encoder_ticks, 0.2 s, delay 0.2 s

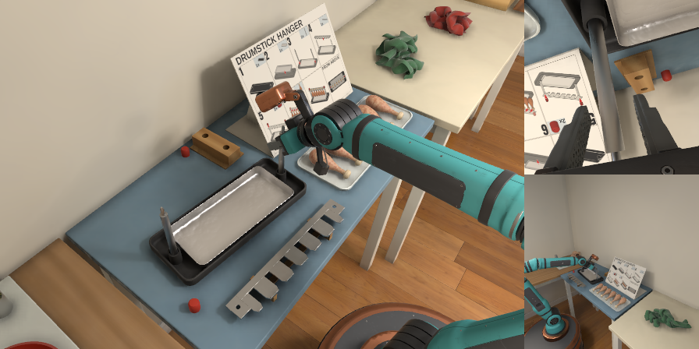R joints 3 -24 123 0 34 0, 576 -25 145, 72 -4 -69, 5 100 0, 44. Camera 55 539 838, 49 -47 -73, -69 -72 0
2079,1781,3445,2045,2438,2049,44

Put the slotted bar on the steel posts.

2074,1740,3444,2040,2479,2056,44
